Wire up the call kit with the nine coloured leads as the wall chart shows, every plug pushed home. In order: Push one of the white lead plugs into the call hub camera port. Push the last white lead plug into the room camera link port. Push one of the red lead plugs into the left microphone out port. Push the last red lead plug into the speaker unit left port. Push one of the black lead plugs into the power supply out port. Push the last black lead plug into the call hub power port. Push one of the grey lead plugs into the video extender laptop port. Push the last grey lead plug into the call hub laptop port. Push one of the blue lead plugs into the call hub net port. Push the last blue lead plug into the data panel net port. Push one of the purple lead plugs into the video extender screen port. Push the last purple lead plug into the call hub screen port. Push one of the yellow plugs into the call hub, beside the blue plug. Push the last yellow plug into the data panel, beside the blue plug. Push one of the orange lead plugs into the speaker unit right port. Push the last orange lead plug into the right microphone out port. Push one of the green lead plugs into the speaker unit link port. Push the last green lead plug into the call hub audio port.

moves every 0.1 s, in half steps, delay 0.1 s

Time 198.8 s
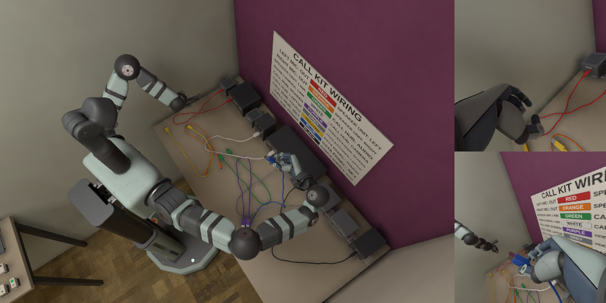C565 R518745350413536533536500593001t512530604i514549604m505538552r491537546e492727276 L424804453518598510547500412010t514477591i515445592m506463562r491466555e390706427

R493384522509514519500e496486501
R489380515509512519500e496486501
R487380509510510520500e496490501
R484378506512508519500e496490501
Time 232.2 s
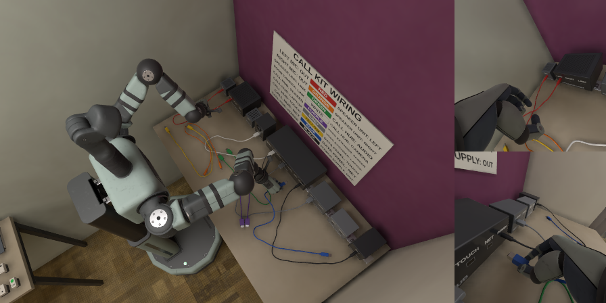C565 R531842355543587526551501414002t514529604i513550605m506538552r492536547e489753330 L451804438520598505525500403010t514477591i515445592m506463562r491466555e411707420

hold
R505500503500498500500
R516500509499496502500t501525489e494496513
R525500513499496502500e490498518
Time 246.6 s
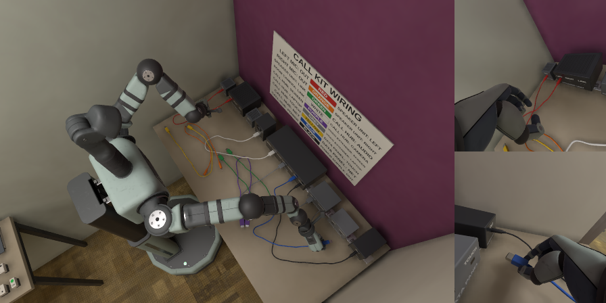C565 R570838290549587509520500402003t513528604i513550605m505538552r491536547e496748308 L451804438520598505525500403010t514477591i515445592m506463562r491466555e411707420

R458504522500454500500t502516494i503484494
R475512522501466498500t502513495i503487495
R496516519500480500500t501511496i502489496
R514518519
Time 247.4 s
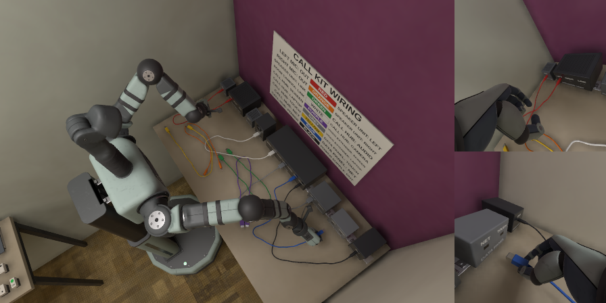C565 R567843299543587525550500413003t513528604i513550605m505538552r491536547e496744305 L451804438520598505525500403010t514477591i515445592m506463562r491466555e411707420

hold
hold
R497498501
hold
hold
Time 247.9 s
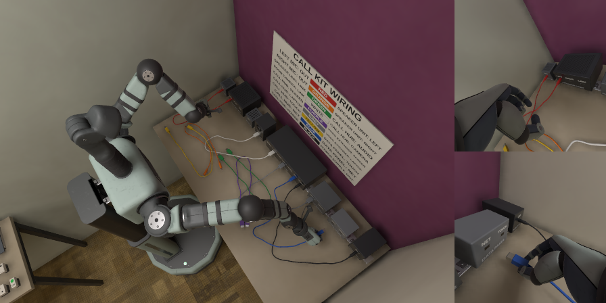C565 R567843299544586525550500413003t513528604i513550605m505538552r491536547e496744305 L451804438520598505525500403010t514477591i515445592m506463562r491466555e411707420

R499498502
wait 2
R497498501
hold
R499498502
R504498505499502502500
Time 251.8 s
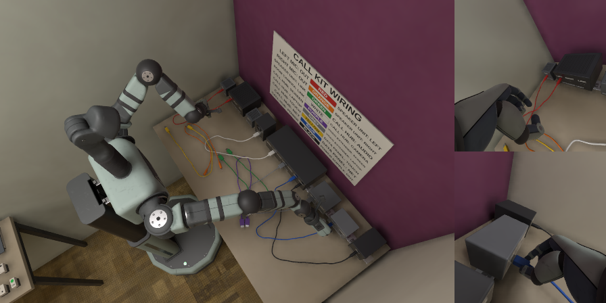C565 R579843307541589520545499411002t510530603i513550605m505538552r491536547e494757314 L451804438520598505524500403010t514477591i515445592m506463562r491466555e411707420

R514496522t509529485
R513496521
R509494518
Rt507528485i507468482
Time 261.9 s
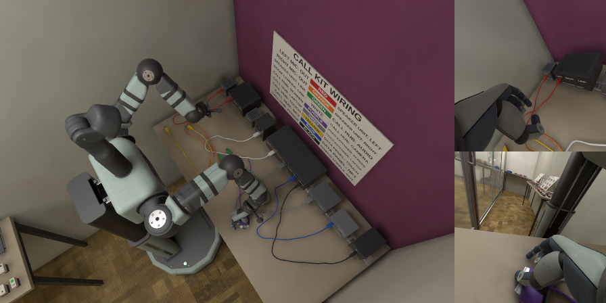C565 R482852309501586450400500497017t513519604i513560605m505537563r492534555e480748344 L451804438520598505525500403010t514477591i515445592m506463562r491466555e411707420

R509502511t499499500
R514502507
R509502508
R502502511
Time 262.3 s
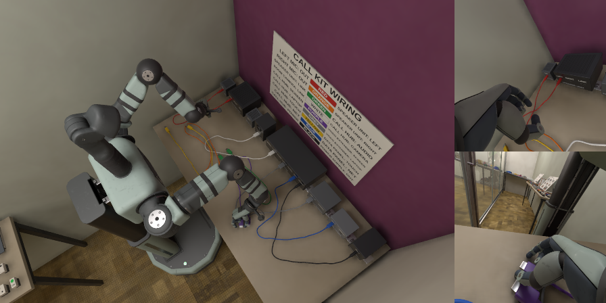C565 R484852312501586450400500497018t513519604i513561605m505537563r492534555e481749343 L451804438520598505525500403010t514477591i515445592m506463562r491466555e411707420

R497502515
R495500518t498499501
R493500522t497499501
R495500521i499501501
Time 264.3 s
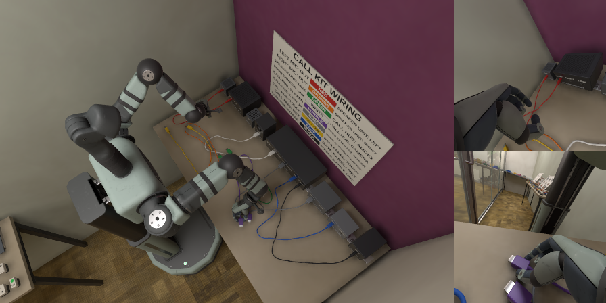C565 R483852318502587450400500497010t513522604i513552605m505537562r492534555e480748345 L451804438520598505525500403010t514477591i515445592m506463562r491466555e411707420

Rm500500497
Rt503527489m500500497r500500498
R498494499r500500498
R498486499i505474487m500500497r500500498
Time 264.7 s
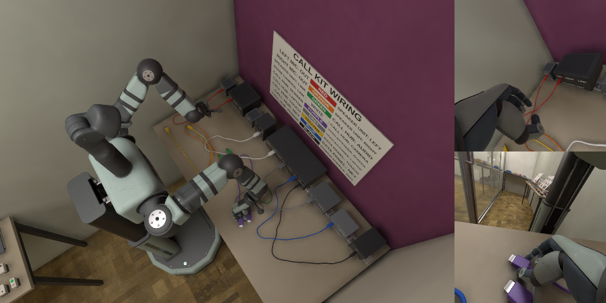C565 R483852318502587450400500497007t513524604i513551605m505537559r492534552e480748344 L451804438520598505525500403010t514477591i515445592m506463562r491466555e411707420

R498472499
R497460501m500500498r500500498
R497458501m500500498
R498464499
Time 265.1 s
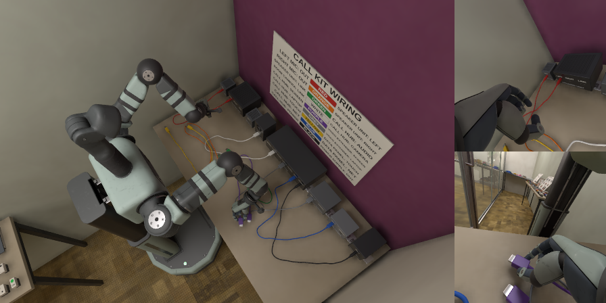C565 R483847318502587450400500497007t513524604i513552605m506537556r492534550e479743345 L451804438520598505525500403010t514477591i515445592m506463562r491466555e411707420

R498480499m500500498r500501498
R498494499
hold
hold
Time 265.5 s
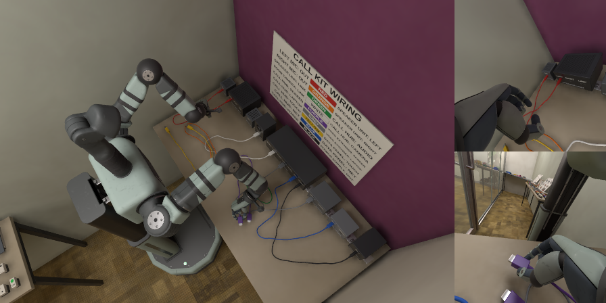C565 R483842318502587450400500497007t512524604i513552605m506537554r492535548e478739346 L451804438520598505525500403010t514477591i515445592m506463562r491466555e411707420

R502494501501510498500m500501499r500501499
R505488503499522497500
R511482505499538494500
R516476509497552493500
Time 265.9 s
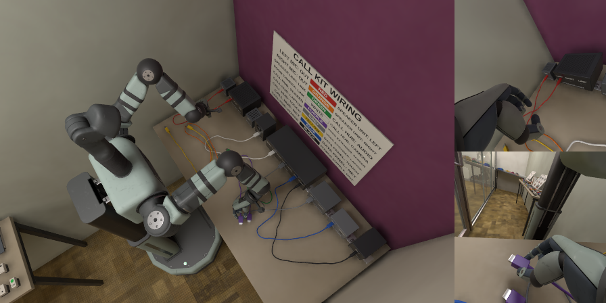C565 R484841319497587450400502509008t512524604i513552605m506538553r492536547e480737343 L451804438520598505525500403010t514477591i515445592m506463562r491466555e411707420

R518472510498560492500
R519472511498564492500
R519474511496564492500
R518480510496564492500
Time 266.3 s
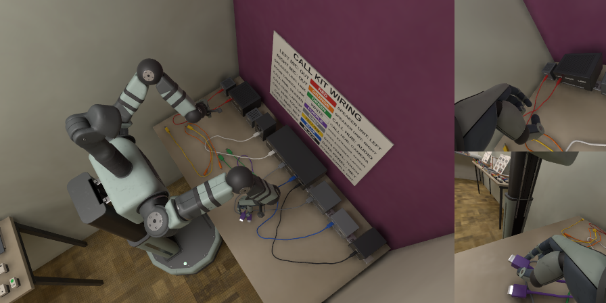C565 R488835322480586453415508552008t512524604i514552605m506538553r492536547e488731326 L451804438520598505524500403010t514477591i515445592m506463562r491466555e411707420

R518488510495564494500
R519494511493564495500
R519496511493566495500
R519496511493566495500t505526489r500501500
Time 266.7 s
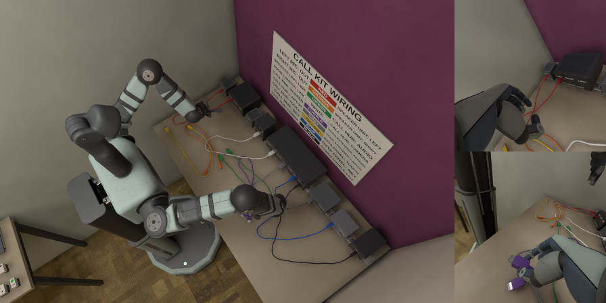C565 R492833325463585463450515585008t512524604i514552605m506538553r492536547e492728309 L451804438520598505525500403010t514477591i515445592m506463562r491466555e411707420

R519498508492564497500
R519498508492564497500
R519498508491564499500
R519498508493566500500
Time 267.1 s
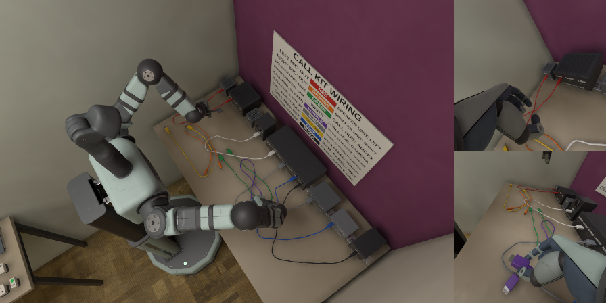C565 R496833327450584479496521598008t513524604i514552605m506538553r492537547e493727296 L451804438520598505525500403010t514477591i515445592m506463562r491466555e411707420

R519498508493566500500e493498447
R520498506493564500500e491498453
R520498506493564503500
R519498504495566504500
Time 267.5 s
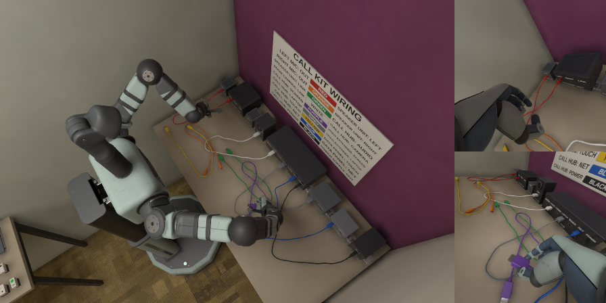C565 R501833329444583501542527587008t513525604i514552605m506538553r492537547e491726285 L451804438520598505525500403010t514477591i515445592m506463562r491466555e411707420

R519498504496566502500
R521498502496564502500
R522498503498564503500
R522498503498566503500
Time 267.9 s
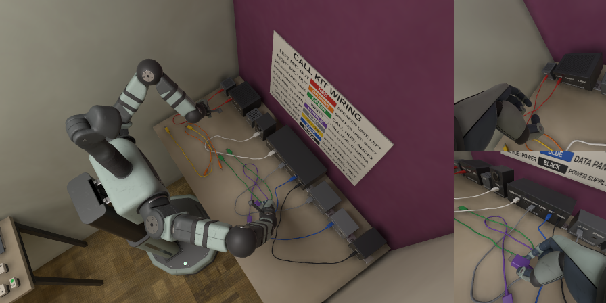C565 R506833331449582525577531555008t514525604i514552605m506538553r492537547e489725278 L451804438520598505525500403010t514477591i515445592m506463562r491466555e411707420

R523498499498566503500
R524498497499566504500
R526498498502564501500
R527498496500564500500
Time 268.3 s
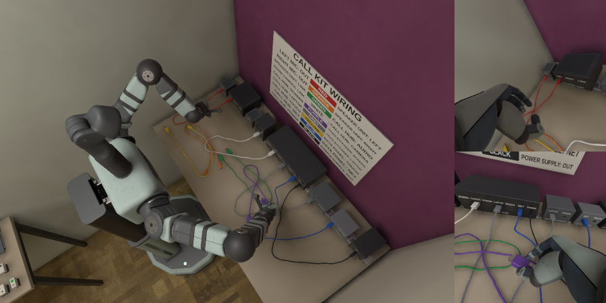C565 R512833331464581546593534512008t514525604i514552605m506538553r492537547e488725275 L451804438520598505525500403010t514477591i515445592m506463562r491466555e411707420

R529498493498566499500
R534498489499566497500
R539498486497566493500
R545498480495564489500
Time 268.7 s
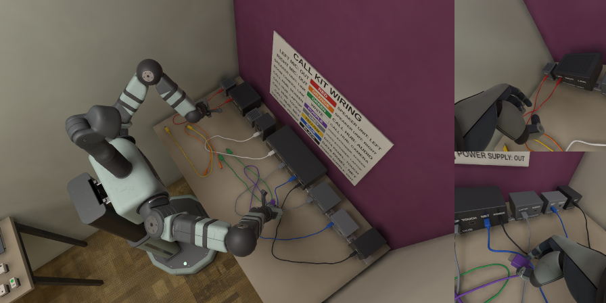C565 R521833329492582557588533466008t514525604i514552605m506538553r492537547e489724278 L451804438520598505525500403010t514477591i515445592m506463562r491466555e411707420

R554498471492562487500
R563500461487560484500
R573508453479556481500
R577516451478548480500
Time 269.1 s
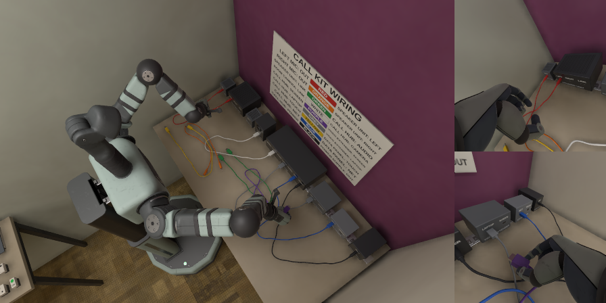C565 R535833321525585546567519428008t514525604i513552605m506538553r492537547e492725291 L451804438520598505525500403010t514477591i515445592m506463562r491466555e411707420

R568528464480534484500
R558538479484522489500
R546536497490512493500
R534524511
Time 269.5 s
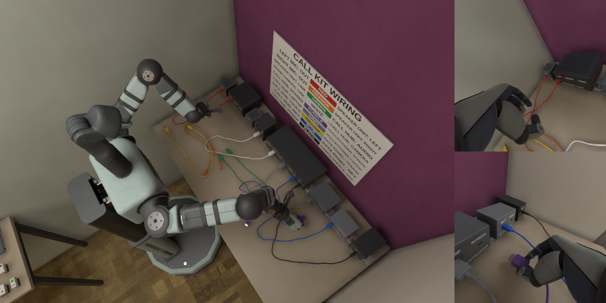C565 R551840314543587526549502413008t515525604i513552605m506538553r492537547e495737306 L451804438520598505524500403010t514477591i515445592m506463562r491466555e411707420

R521512515498500499500
R512504511
hold
Rt501526489
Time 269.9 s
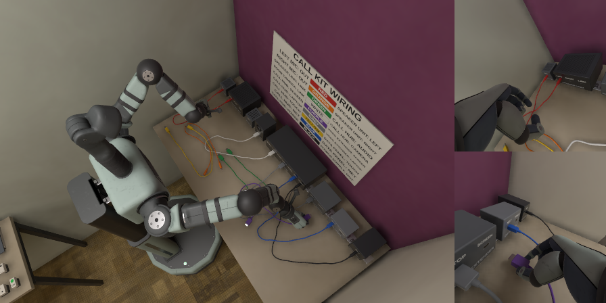C565 R556843317543587524549500413008t515525604i513552605m506538553r492537547e495743311 L451804438520598505524500403010t514477591i515445592m506463562r491466555e411707420

hold
hold
hold
R497496501
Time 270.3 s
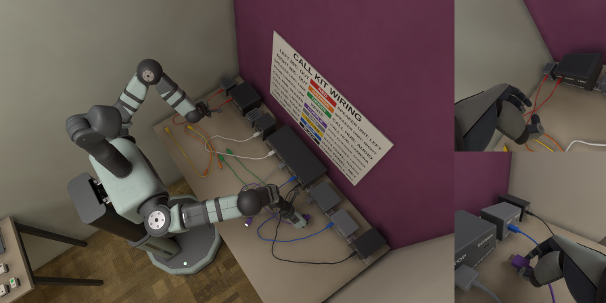C565 R556843317543587525549500413008t514525604i513552605m506538553r492537547e495743311 L451804438520598505525500403010t514477591i515445592m506463562r491466555e411707420

hold
R497496501
hold
hold
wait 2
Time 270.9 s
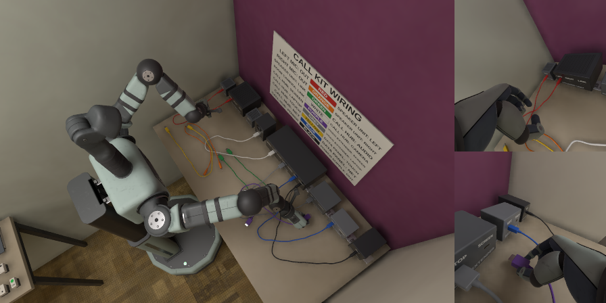C565 R556843317543587525549500413008t514525604i513552605m506538553r492537547e495743311 L451804438520598505525500403010t514477591i515445592m506463562r491466555e411707420

hold
R505496506
R515498513501498498500
R525498520
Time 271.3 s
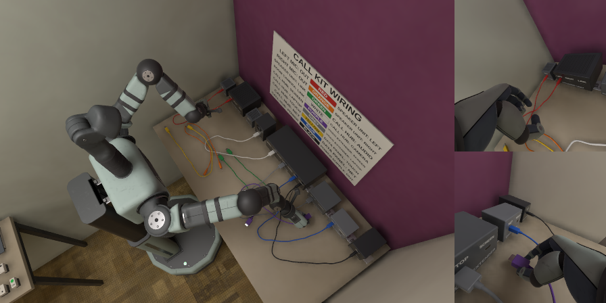C565 R557843318543587525549500413008t514525604i513552605m506538553r492537547e495743311 L451804438520598505525500403010t514477591i515445592m506463562r491466555e411707420

R530498523501498498500
R525498520
R515498513
R507498507
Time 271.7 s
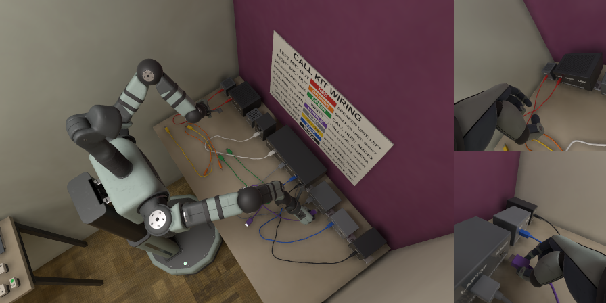C565 R563843322544586526550500413008t513525604i513552605m506538553r492537547e495747314 L451804438520598505525500403010t514477591i515445592m506463562r491466555e411707420

hold
hold
hold
R498496499
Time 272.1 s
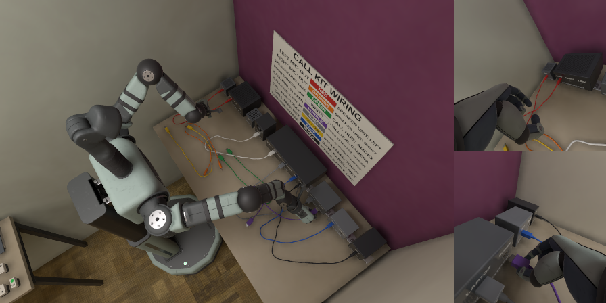C565 R564843322544586526550500413008t513525604i513552605m506538553r492537547e494748315 L451804438520598505524500403010t514477591i515445592m506463562r491466555e411707420

hold
hold
R499498502502500497500
R505498503503500495500
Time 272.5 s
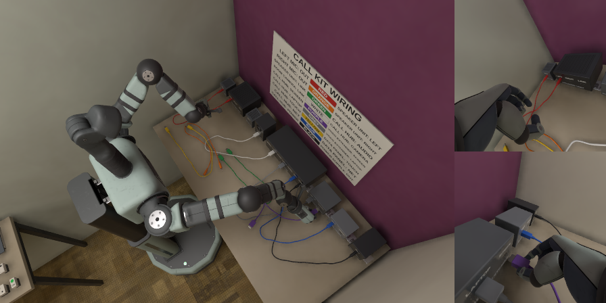C565 R564843322544586526550500413008t513525604i513552605m506538553r492537547e495748314 L451804438520598505525500403010t514477591i515445592m506463562r491466555e411707420

R508498506
R509498508
R509498508
R509498508
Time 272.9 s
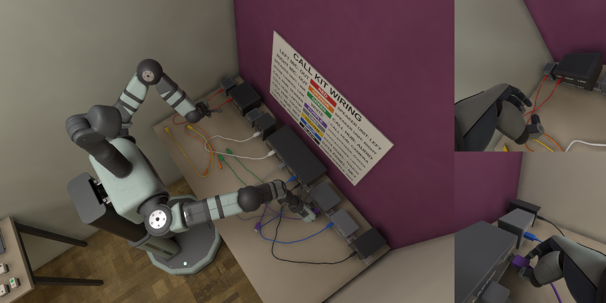C565 R567843324546585527550501413008t513525604i513552605m506538553r492537547e494749315 L451804438520598505525500403010t514477591i515445592m506463562r491466555e411707420

R504496508
hold
R501496506
hold
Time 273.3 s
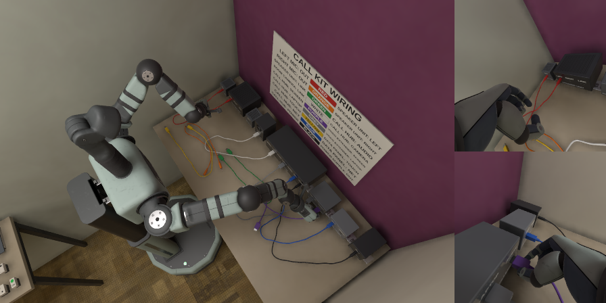C565 R567843324545585527550501413007t512525604i513552605m506538553r492537547e494750316 L451804438520598505524500403010t514477591i515445592m506463562r491466555e411707420

hold
hold
R501498506t505530486i506469483
R504496508t505531485i506468482
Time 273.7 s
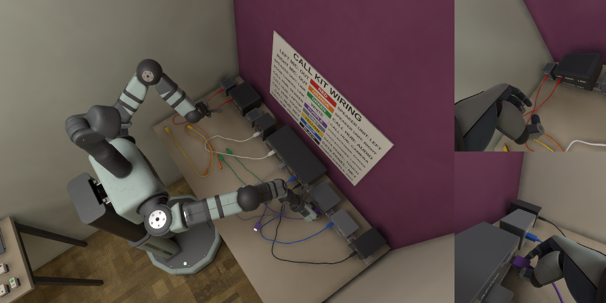C565 R568843324545585527550501413007t512525604i513552605m506538553r492537547e494750316 L451804438520598505524500403010t514477591i515445592m506463562r491466555e411707420

R507496512
R509496516t506531485
R509496518
R511496520t508531486
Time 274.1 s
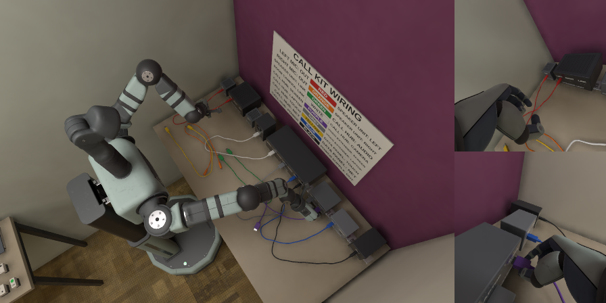C565 R568843324545585526549500413007t510525603i513552605m506538553r492537547e494751317 L451804438520598505524500403010t514477591i515445592m506463562r491466555e411707420

R513496521502498497500
R513496523
R515496525t507530486
hold
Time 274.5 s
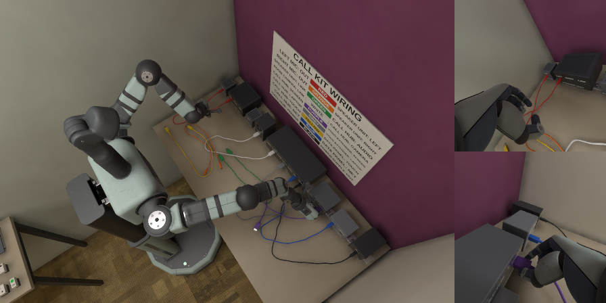C565 R569843325546585526549500413007t509526603i513552605m506538553r492537547e494752318 L451804437520598505524500403010t514477591i515445592m506463562r491466555e411707420

hold
hold
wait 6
Lt501503504i499496505
Lt501512511i498485512
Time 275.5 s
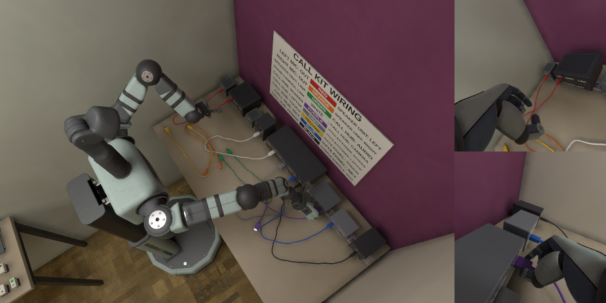C565 R570843326546585526549500413006t508526603i513553605m506538553r492537547e493753318 L451804438520598505524500403010t514477591i515445592m506463562r491466555e411707420

Lt501523514i498473512
Lt499528509i499473506
Lt498523502i500484501
Li501492499
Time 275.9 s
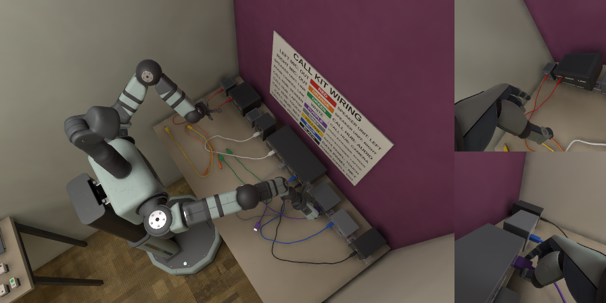C565 R570843326546585526549500413006t508526603i513553605m506538553r492537547e493753318 L451804438520598505525500403050t515502605i512416605m506463562r491466555e411707420

hold
hold
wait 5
R504494515500498500500t506521492i504477490 Lt499493501i499503501
R502494511499498502500t502505499i501494499 Lt499490501i499506501
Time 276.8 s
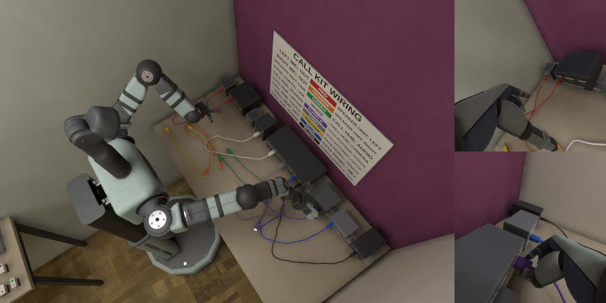C565 R570843326545585526549500413007t508526603i513553605m506538553r492537547e493753318 L451804438520598505524500403060t513510603i513412604m506463562r491466555e411707420

R499492509t500499500i499500500 Lt500487501i500509501
R497492505501498503500i499500500 Lt500488500i500510500
R496494502499498504500t500498500i500499499 Lt500488500i500510500
R494494501498498503500 Lt500489500i500510500
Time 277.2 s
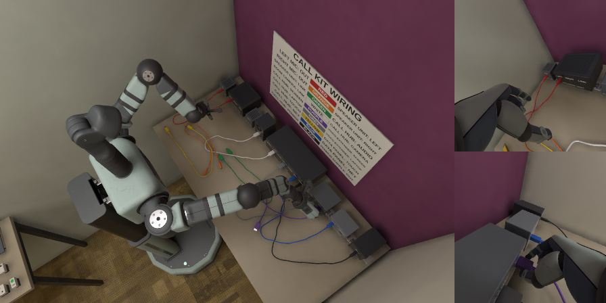C565 R570843327543587525550501413009t507525603i512557606m506538553r492537547e494752319 L451805438520598505525500403040t513496604i513423605m506463562r491466555e411707420

R493490500t500496500i500501499 Lt500493500i500511500
R489486498498500503500t502494501i501503499m500498503r500499503 Lt500495500i500510500
R480476491t504495501m500498506r500498505 Lt500498500i500504500
R467464485t504497501m500499507r500498505 Lt500498500i500503500
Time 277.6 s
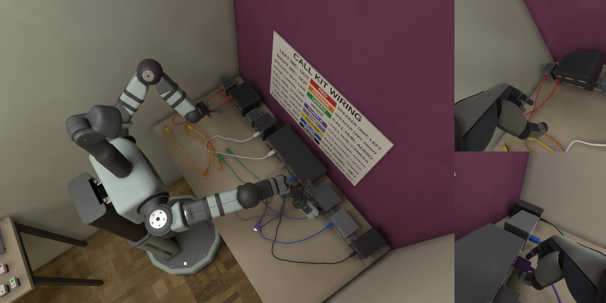C565 R568841326541588524550500413014t508521603i513559605m506537554r492536548e494750318 L451804438520598505525500403025t513487604i513436605m506463562r491466555e411707420

R450448485500494500500r500498505 Lt500497500
R432436492500486500500t502500500m500500504r500499504 Lt501494499i501509498
R422428515498478499500t501500500 Lt500499500i500501500
R416422534497472501500r500500502 Lt500499500
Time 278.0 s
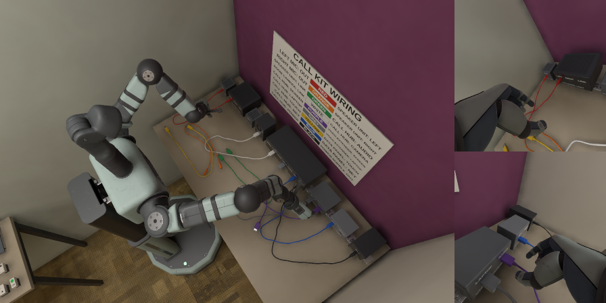C565 R557829324539588527556501417016t512519604i513560605m506536561r492534554e493734311 L451804438520598505525500403018t513483604i513441605m506463562r491466555e411707420

R411428553494466505500
R408442560490462508500
R403462567486458510500
R398476571485456511500m500501501
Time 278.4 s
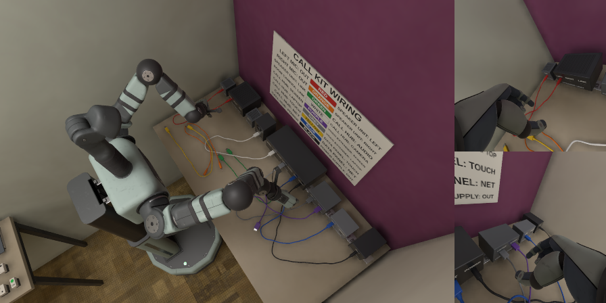C565 R537815336528591531576499435016t512519604i513560605m506536562r492534556e487717309 L451804438520598505525500403020t513483604i513438605m506463562r491466555e411707420

R396478570483456510500
R396472570484456509500e466466535
R400464568485460507500e464464531
R409460562487462505500
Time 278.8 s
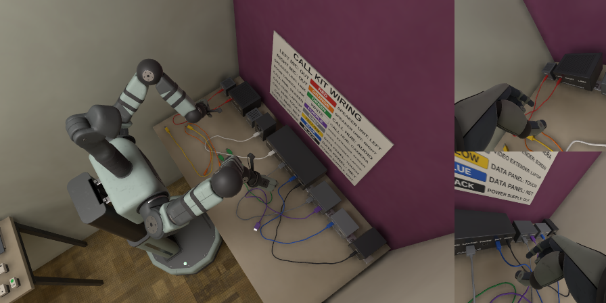C565 R515810351511596527593499464017t512519604i513560605m506537563r492534556e480708316 L451804438520598505525500403020t513483604i513438605m506463562r491466555e411707420

R432468546488472504500
R456478528493482503500
R478488511497490501500
R493496503
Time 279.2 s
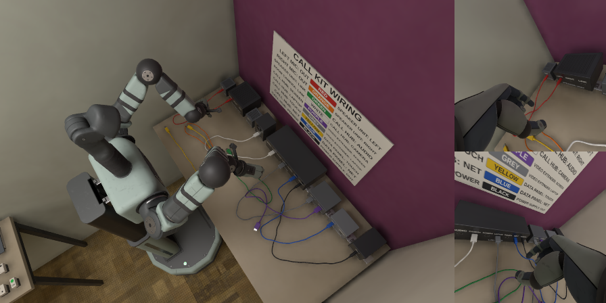C565 R502804360505598522598499482017t512519604i513560605m506537563r492534556e472701322 L451804438520598505525500403020t513483604i513438605m506463562r491466555e411707420

hold
hold
hold
hold
hold
